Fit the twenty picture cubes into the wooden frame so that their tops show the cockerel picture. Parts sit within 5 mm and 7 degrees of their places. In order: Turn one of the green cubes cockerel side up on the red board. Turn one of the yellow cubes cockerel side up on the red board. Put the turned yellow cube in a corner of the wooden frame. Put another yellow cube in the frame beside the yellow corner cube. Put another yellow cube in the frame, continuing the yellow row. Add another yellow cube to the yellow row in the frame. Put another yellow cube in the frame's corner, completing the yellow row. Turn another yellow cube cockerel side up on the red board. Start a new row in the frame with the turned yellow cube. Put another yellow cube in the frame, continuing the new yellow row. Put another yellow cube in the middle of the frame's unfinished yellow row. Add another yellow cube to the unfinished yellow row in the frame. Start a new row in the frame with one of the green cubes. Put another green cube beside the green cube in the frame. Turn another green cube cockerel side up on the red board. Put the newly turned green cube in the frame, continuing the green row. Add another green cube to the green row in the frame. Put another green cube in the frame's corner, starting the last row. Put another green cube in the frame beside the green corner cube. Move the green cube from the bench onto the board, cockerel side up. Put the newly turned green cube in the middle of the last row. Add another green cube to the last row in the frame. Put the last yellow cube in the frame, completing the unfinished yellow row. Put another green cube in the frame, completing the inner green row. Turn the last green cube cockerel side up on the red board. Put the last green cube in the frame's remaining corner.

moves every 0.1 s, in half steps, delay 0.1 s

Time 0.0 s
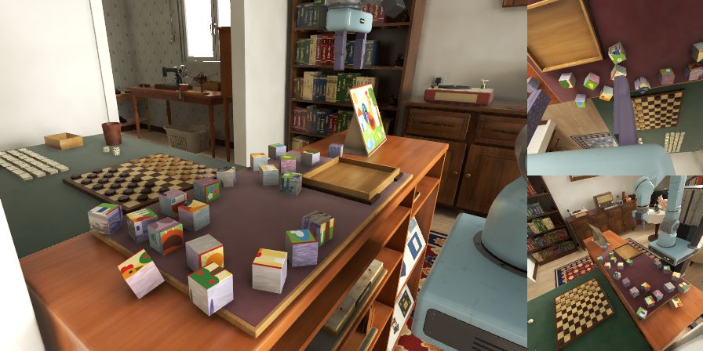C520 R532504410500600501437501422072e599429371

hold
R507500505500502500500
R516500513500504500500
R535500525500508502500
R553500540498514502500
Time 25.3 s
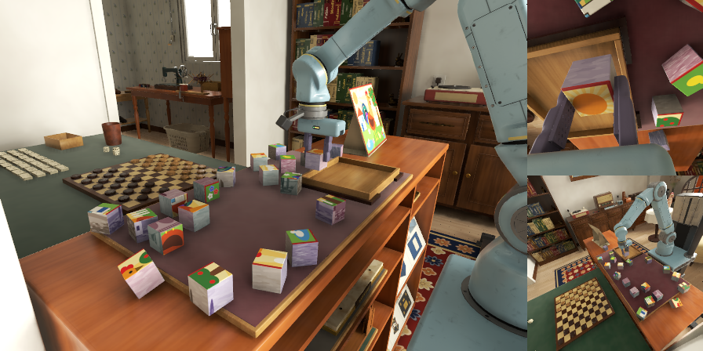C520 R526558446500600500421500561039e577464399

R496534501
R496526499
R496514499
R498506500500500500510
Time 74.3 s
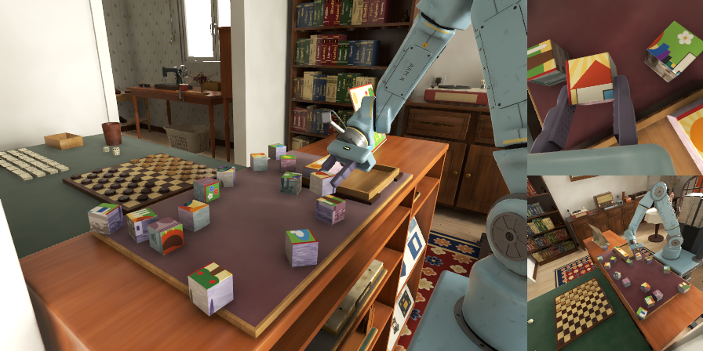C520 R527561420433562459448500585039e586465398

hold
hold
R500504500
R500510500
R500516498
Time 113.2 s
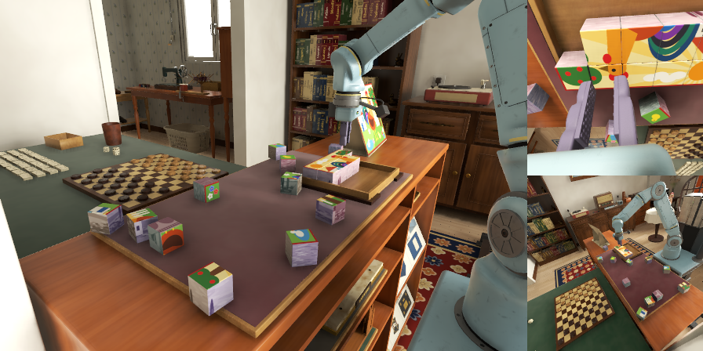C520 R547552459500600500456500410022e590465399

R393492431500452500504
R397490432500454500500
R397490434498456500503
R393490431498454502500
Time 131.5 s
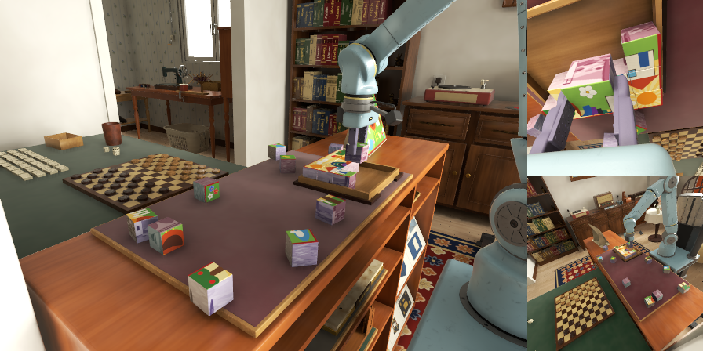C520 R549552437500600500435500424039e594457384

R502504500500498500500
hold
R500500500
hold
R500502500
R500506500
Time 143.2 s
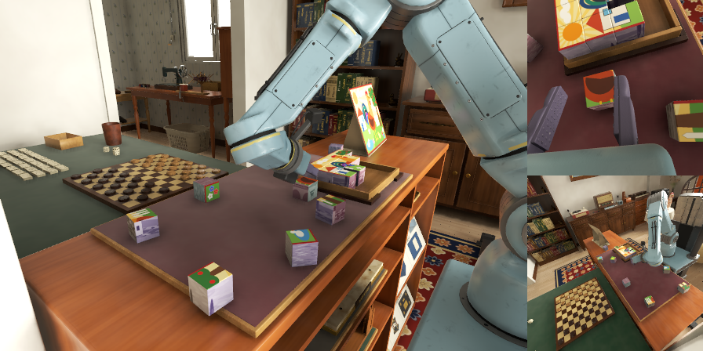C520 R523555417562551560570500428052e551474393

R498498500488578525500
R498500500490584527500e521510552
R494502499494584527500
R492500501500582528500
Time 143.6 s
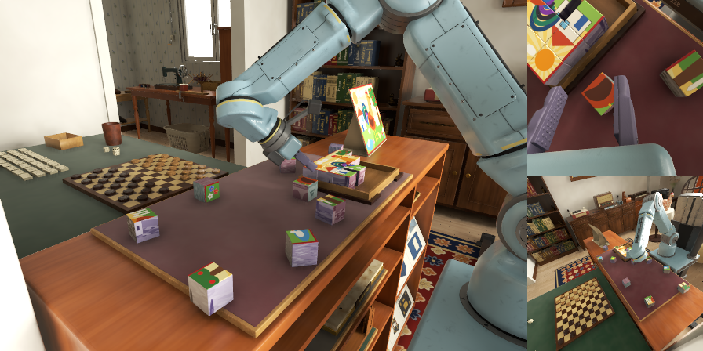C520 R523554416573567514518501402052e554475402

R490500501506582529500
R489500504508582527500
R487500504512582526500
R487500506517582523500
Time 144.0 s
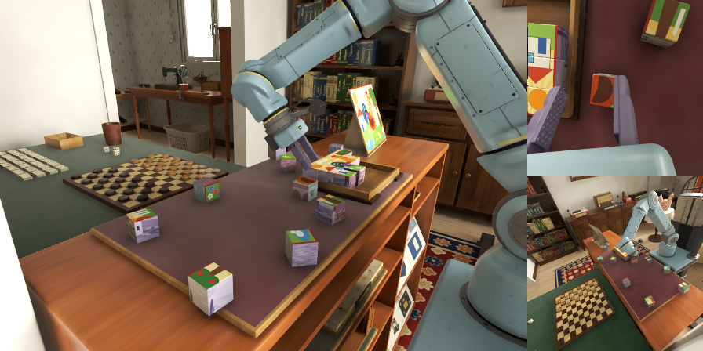C520 R521554417552582476457501410052e563474407

R488502510519584521500e547472483
R488502512522582517500e542472474
R490502515527584512500e536472463
R490502513527582508500
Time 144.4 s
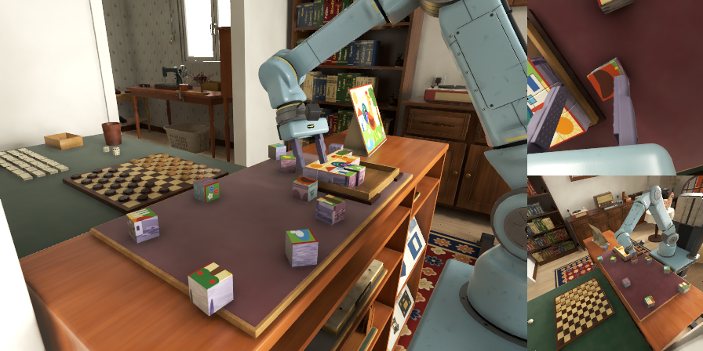C520 R518554419519592466412500452052e572468403

R491502517528582504500
R493500517528580500500
R496502516527580496500
R496504516526574492500
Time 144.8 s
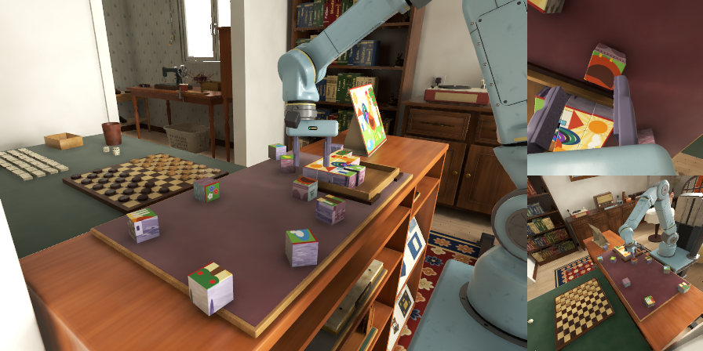C520 R516555422498598482401500513052e577463394

R496510514522564491500
R499514510515548492500
R501516506507530495500
R502514502503514496500
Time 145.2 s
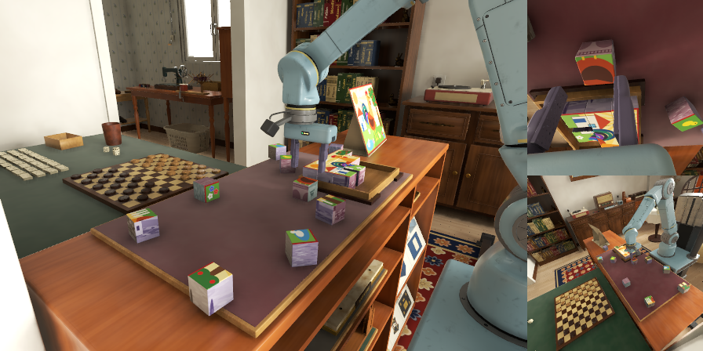C520 R516556425499600499418500557052e574462388

R502508500
hold
hold
R500508500
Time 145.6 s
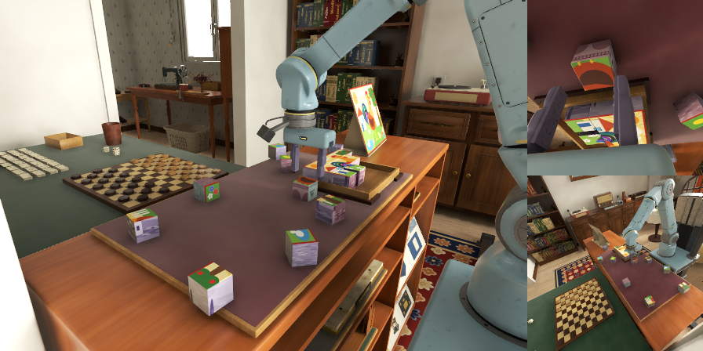C520 R516558425500600500422500562052e573462389

R500518502
R500532502500502500500
R500538502
R500536500
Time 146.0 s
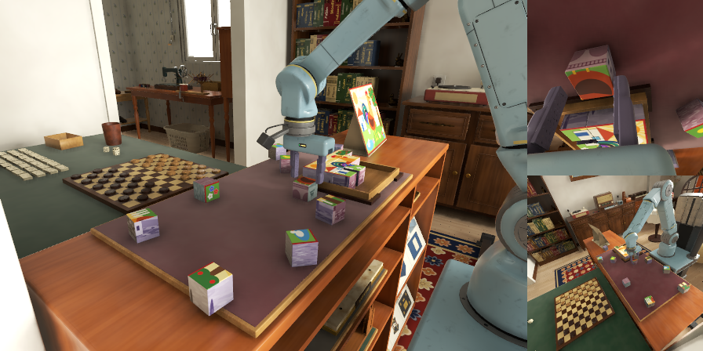C520 R516563426500600500422500563052e572463390

R500524500500500500480
R502512498
R505504497
hold
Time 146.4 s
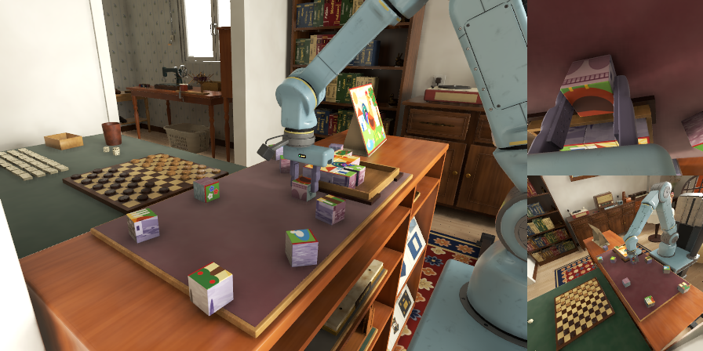C520 R516568425500600500422500563040e569465392

hold
hold
R500492500500500500490
R500480500
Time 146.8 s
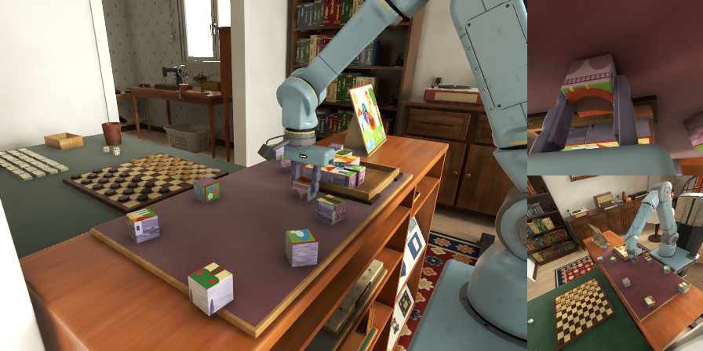C520 R516568425500600500422500563039e569464392

R500464500
R500452500
R500446500
R504452503500494500500
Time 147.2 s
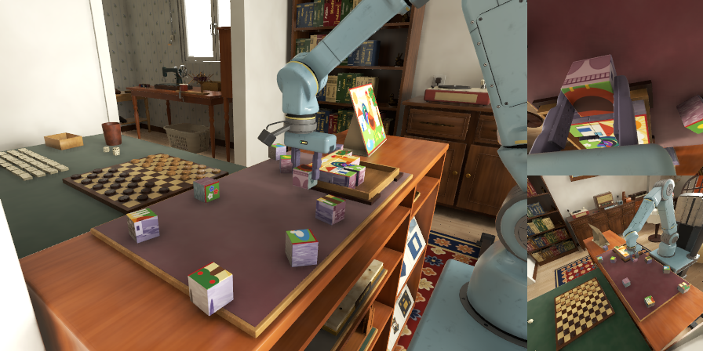C520 R516559425500600500422500563039e572462389

R528464516500468500500
R556472531500440500500
R569480537500428502500
R569486537502426500500
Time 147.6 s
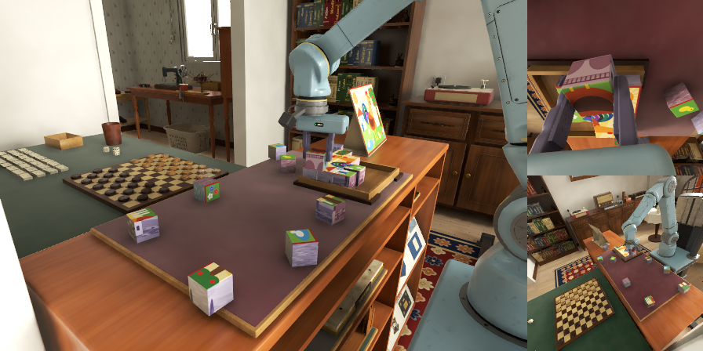C520 R524551430500600500407500536039e579460387

R568490534502426500500
R568492534500424500500
R569496537500424500500
R565500536502428500500
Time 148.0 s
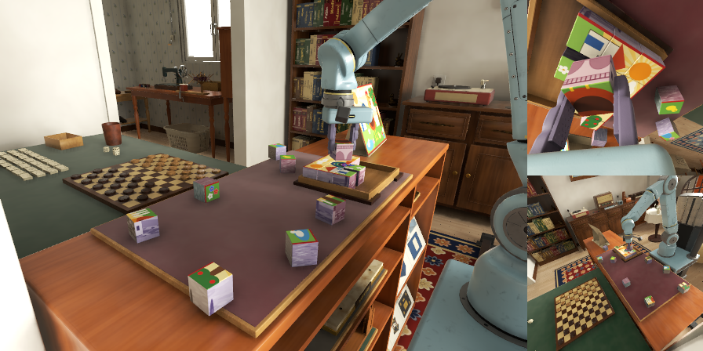C520 R539550437499600500402499481039e587458385

R567502536502426498500
R566506534500430498500
R556512529500440500500
R541514522502454500500
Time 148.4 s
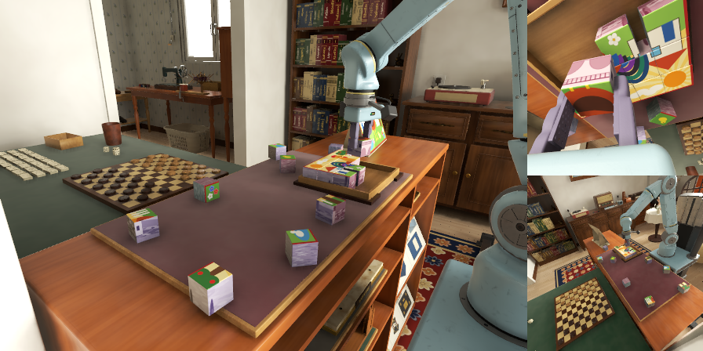C520 R554550445500600500426500433039e592457386

R522514513502472500500
R509510505500488500500
hold
R500502500
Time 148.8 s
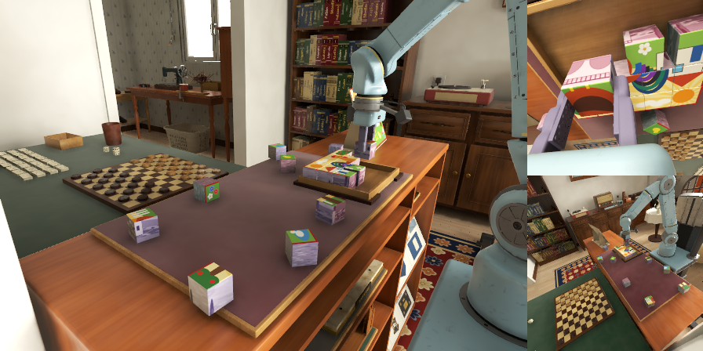C520 R558553448500600500439500421039e593458388

hold
R500500500
R500500500
R502506498
R502514498
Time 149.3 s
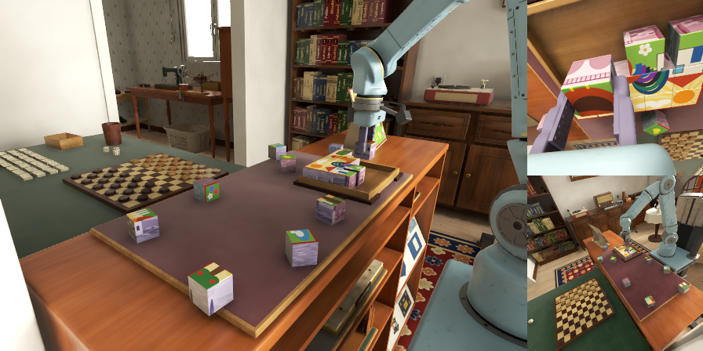C520 R558553448500600500439500421039e593458388

R500528500e501504518
R500540500
R500544500
R496538499
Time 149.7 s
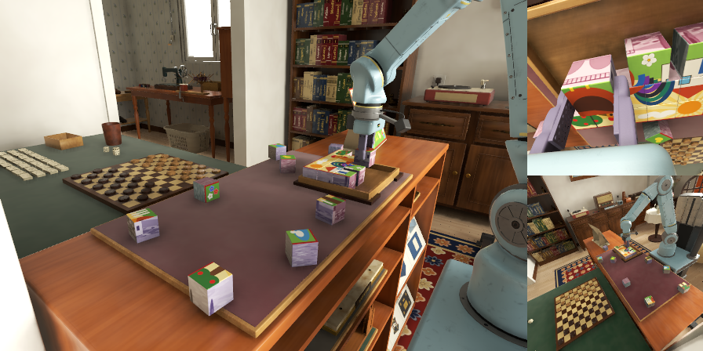C520 R559559447500600500439500421039e593459392

R492528497
R489516494
R489508490
R490504486
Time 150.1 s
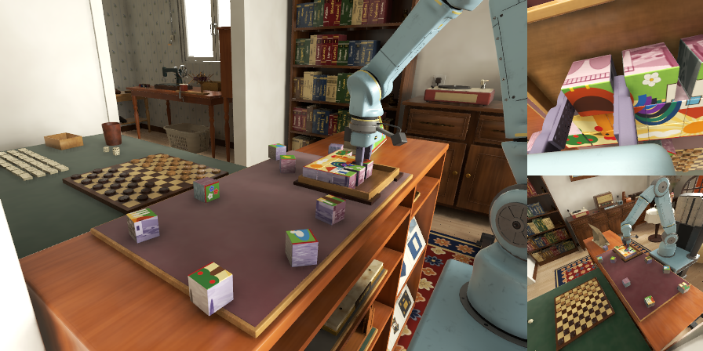C520 R558565447500600500439500421039e591460396

R492500489
R495500493
hold
hold
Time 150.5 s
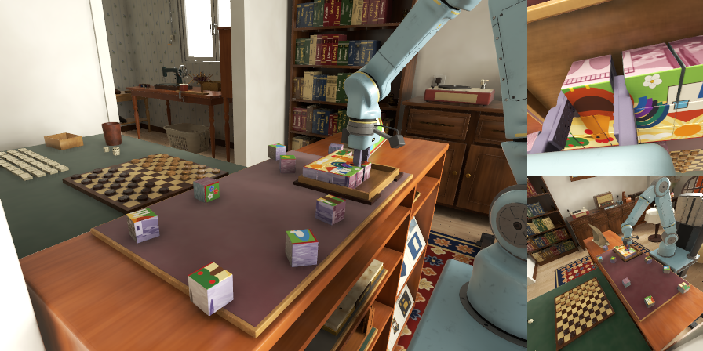C520 R555566445500600500439500421039e590460395

R500500502
R502500502500500500510
R502500502500500500507
hold
hold
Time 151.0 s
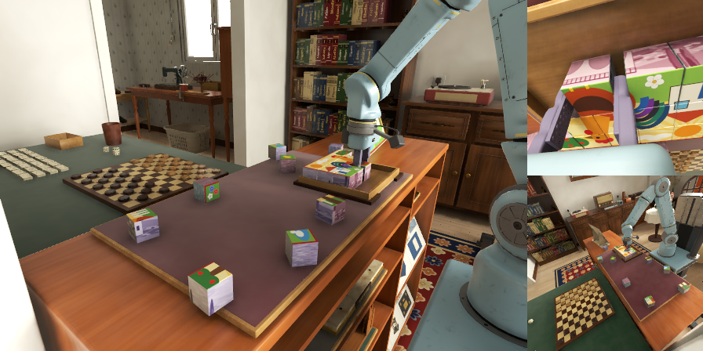C520 R556566445500600500439500421045e590460395

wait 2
R498500498
R498498498
R498490498
R500480500
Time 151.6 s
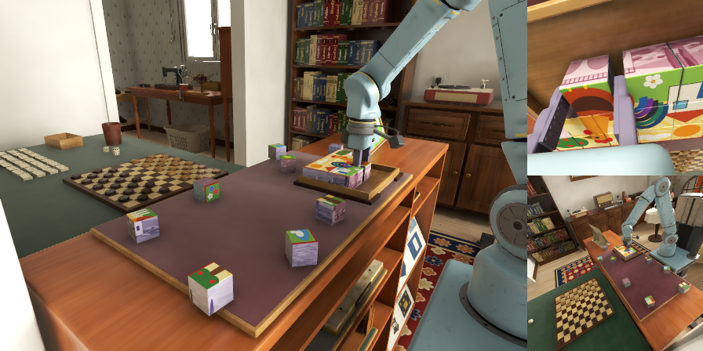C520 R555566445500600500439500421046e590460395

R500462500
R496450497500498500500
R474452484500490500500
R446460466500480500500
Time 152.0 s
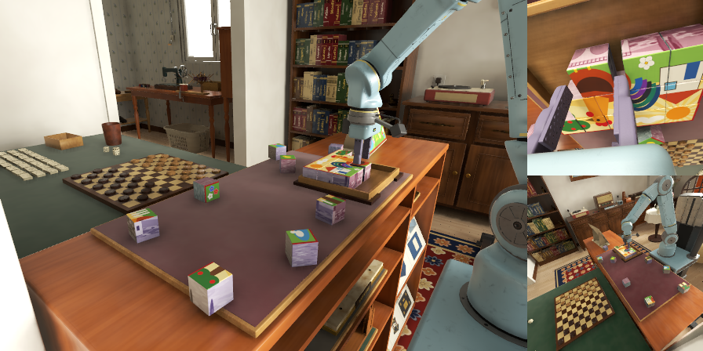C520 R555559444500600500439500420046e592458390

R419470447500472500500
R404482437500466500503
R395488434500462500500
R393490431500460500500
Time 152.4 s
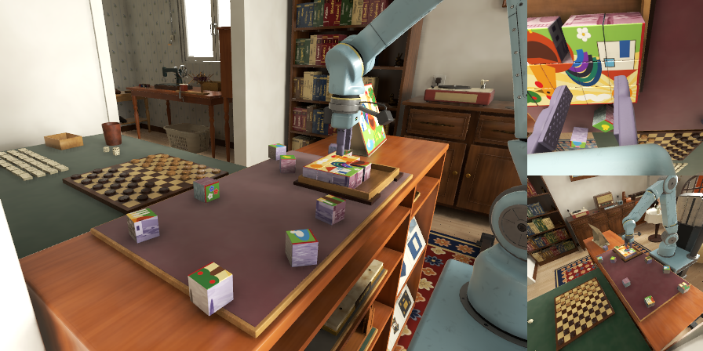C520 R539552434500600500456500410048e589458386

R393488429500460500500
R395490432498462500500
R395492434498462500500
R395496434500462500500
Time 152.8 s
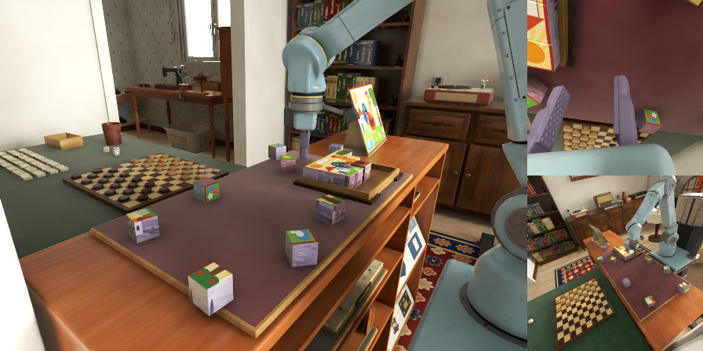C520 R515549419500600500485500401049e580460387

R397500432500462502500
R395506432500462502500e430532524
R395510434500462500500
R395512434500462500503
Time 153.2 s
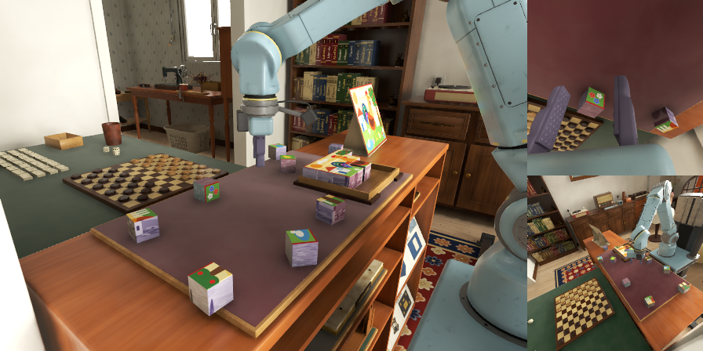C520 R492549404500600500515500401049e566466392

R397514432500462502500
R395514432500462502500
R395514434500462500500
R402516439500466500500
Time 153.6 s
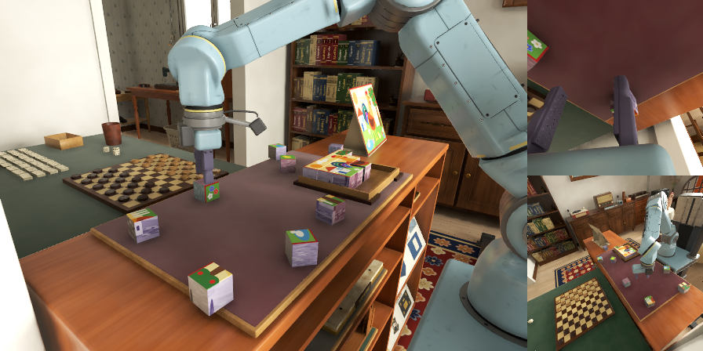C520 R469552389500600500543500410052e547476392

R419522447500472502500
R441524463500478502500
R463520478500486502500
R483516491500494500500
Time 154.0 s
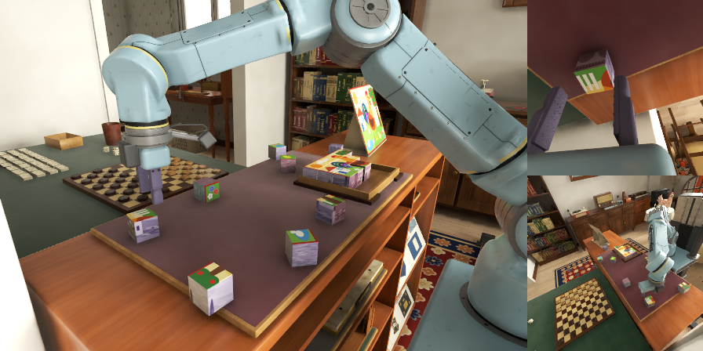C520 R452556378500600500560500420052e530489387

R496506499
hold
R500500500
hold
R500502500
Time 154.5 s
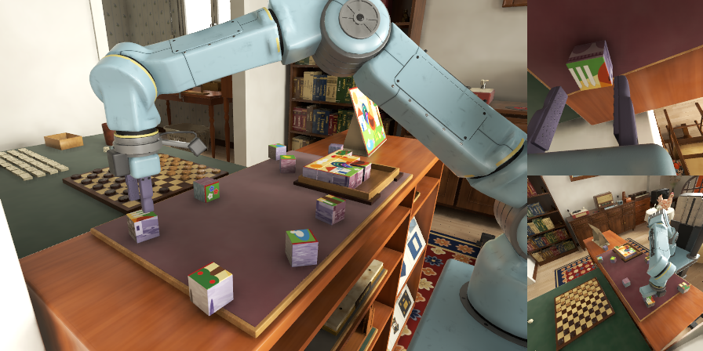C520 R449558376500600501564500423052e528491386

R498508502
R495516503
R495530505
R497540504
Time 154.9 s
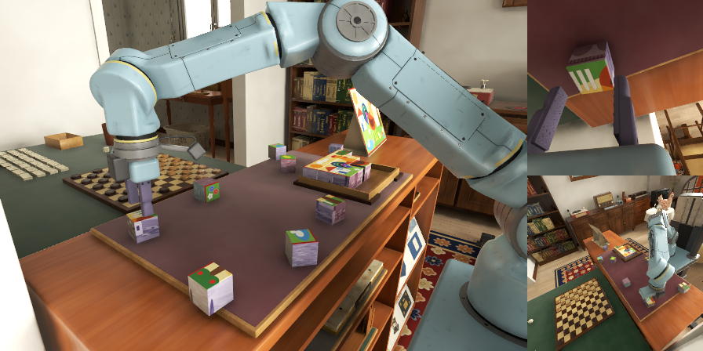C520 R448561376500600501564500423052e527492386

R498536502
R500526500500500500480
R500514502
R497504504
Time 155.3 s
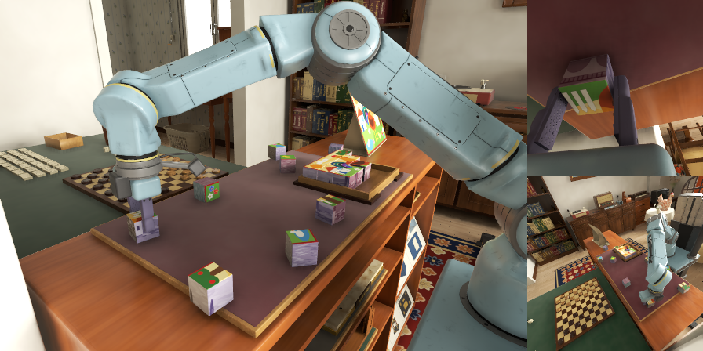C520 R448568377500600500564500423044e525495388

hold
hold
hold
R500490500500500500490
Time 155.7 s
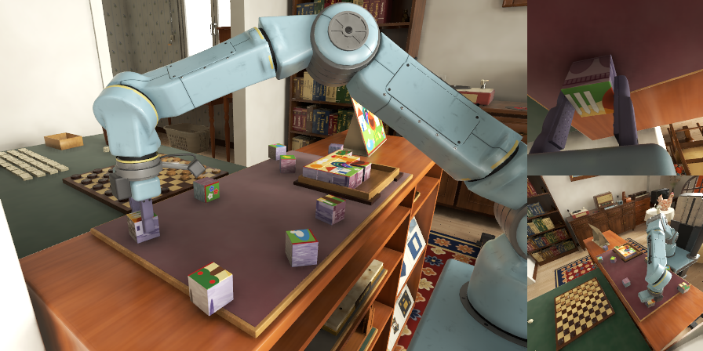C520 R447568377500600501564500423039e525495388

R500478500
R500460500
R504448503
R522444513500508500500
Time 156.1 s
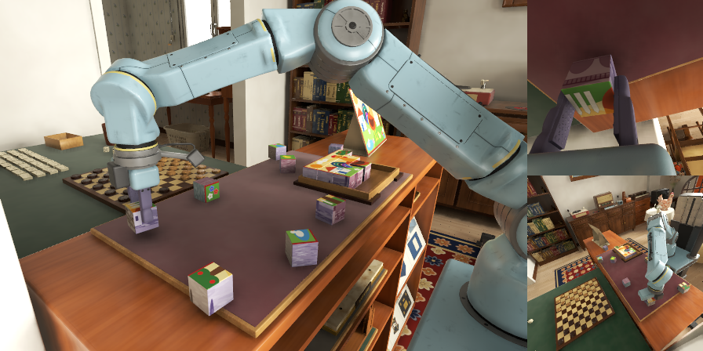C520 R447562377500600501564500423039e526494387

R546452531500516500500e549456522
R574466549500524500500
R594476563498530500500
R601482566500532500500
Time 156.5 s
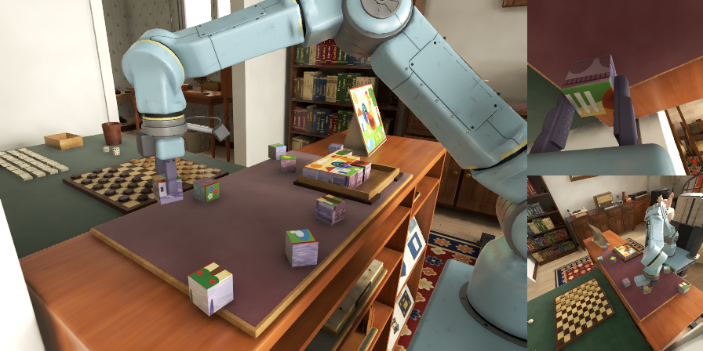C520 R460553385500600500552500415039e536484391

R605486570500534498500
R607486571500536498500
R605484568500534500500
R603484568500534500500
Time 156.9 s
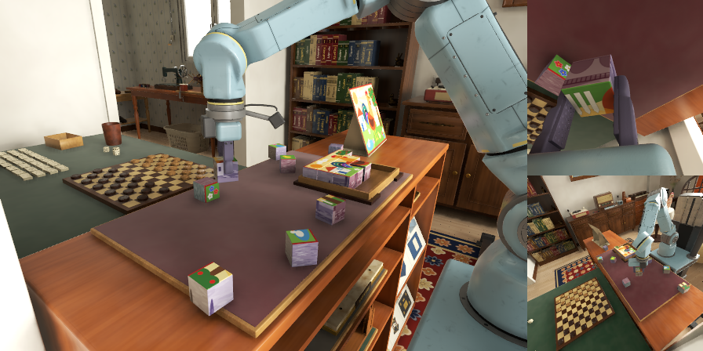C520 R483549401500600500528500404039e557471394

R605486570500534500500
R601490568500534498500
R603494570500534498500
R604500572500536500500
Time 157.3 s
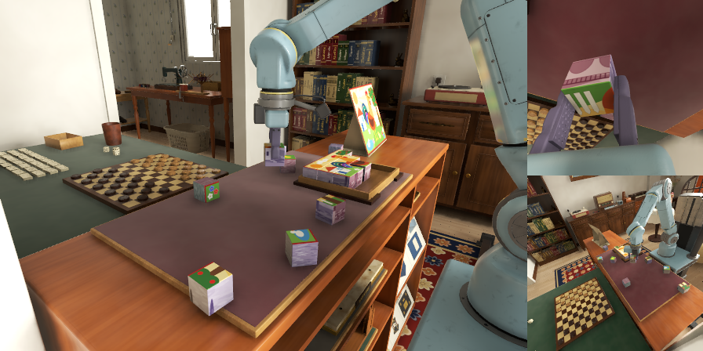C520 R506547416500600500502500400039e574462391

R603504570500534500500
R605506570500534498500
R605506570500534498500
R603506570500534500500
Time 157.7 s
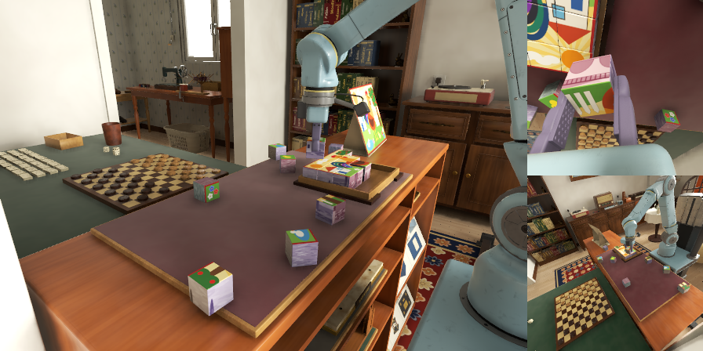C520 R529548431500600500476500403039e585459388

R605508568500534500500
R603508570500534500500
R601508568500534500500
R585512557500528498500
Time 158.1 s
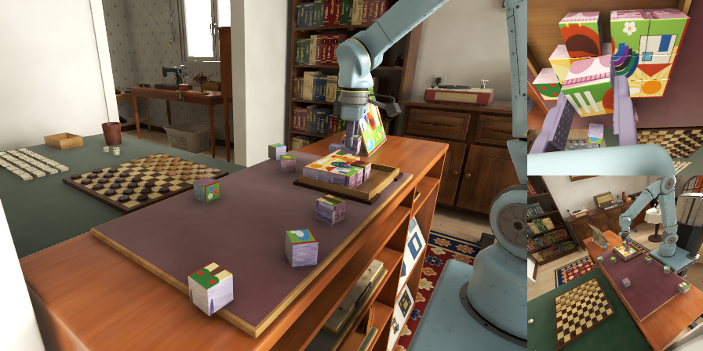C520 R552549447499600500452499413039e592458388

R566516544500522498500
R540516528500514500500
R520514513502506500500
R507508505
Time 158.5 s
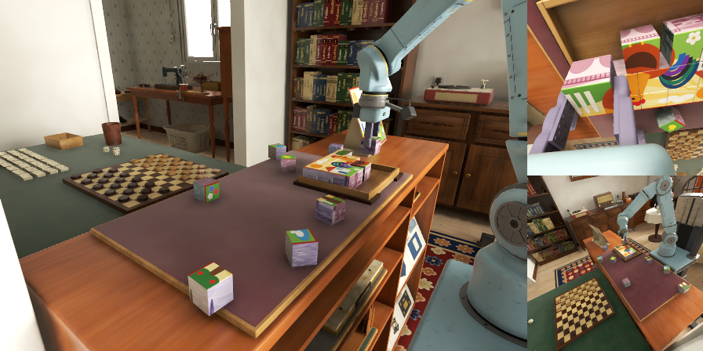C520 R564553455500600500439499420039e595459392

hold
hold
hold
R498504498500502500500
R498512498
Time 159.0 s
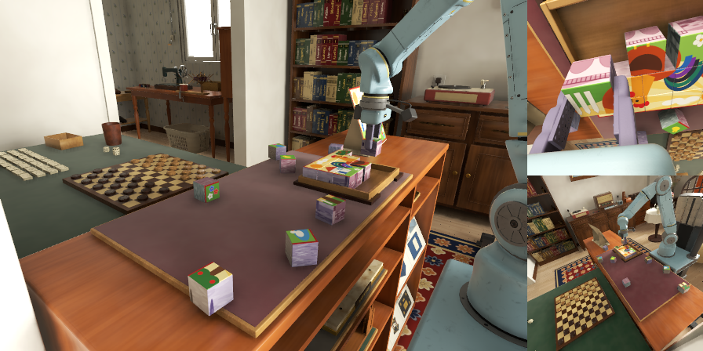C520 R565553455500600500439500421039e595459392

R500526498e504506517
R500538500
R500542502
R496540501
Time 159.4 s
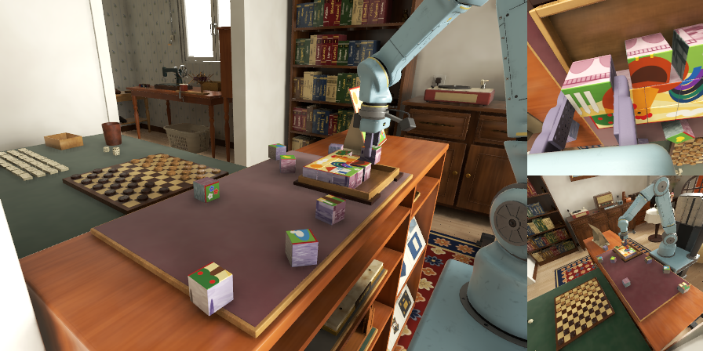C520 R565560455500600500439500421039e595460396

R494530497
R491520495
R489510490
R490504488
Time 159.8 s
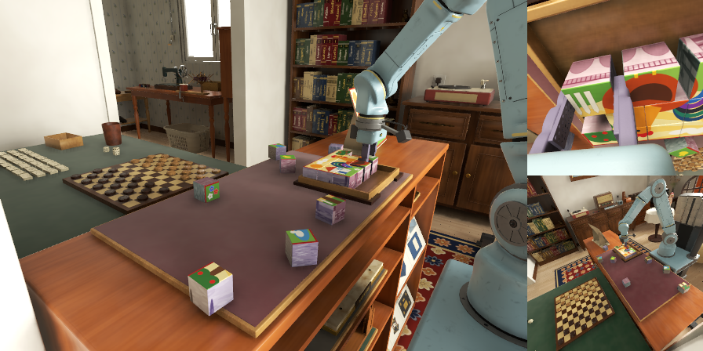C520 R563566454500600500439500421039e593462400

R492502489
R493500493
hold
hold
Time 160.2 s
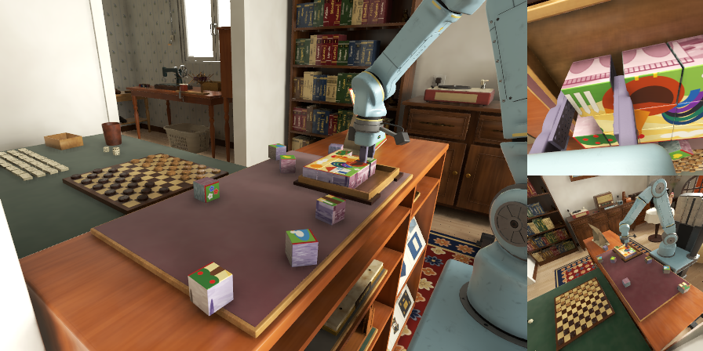C520 R561566452500600500439500421039e592461399

R502500502
R502502502500500500510
R500502502500500500507
R500500500
hold
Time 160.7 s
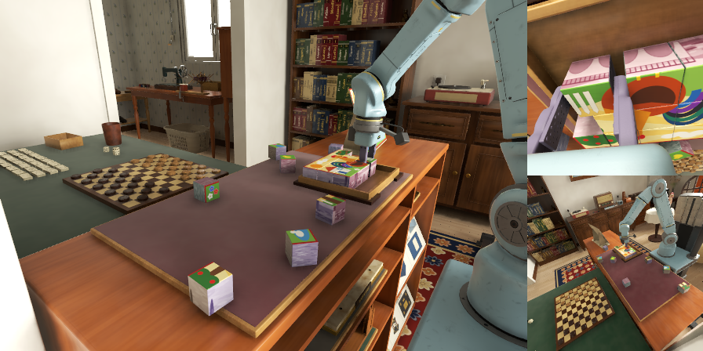C520 R562566453500600500439500421049e592461399

hold
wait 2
R498496498
R498486498
R500476500500500500496
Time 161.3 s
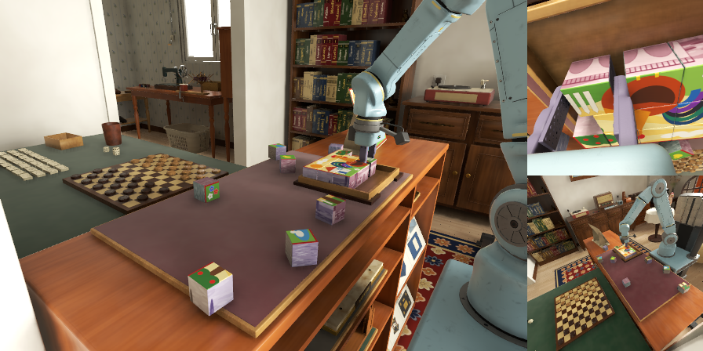C520 R562566452500600500439500421046e592461399

R505466507
R510462514500500500482
R522474530
R532490543500500500480
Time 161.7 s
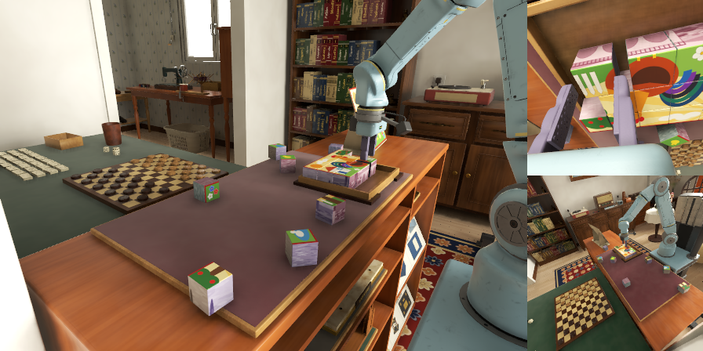C520 R563559454500600500439500421035e594460395

R534506545
R529518537
R515532520
R503540507
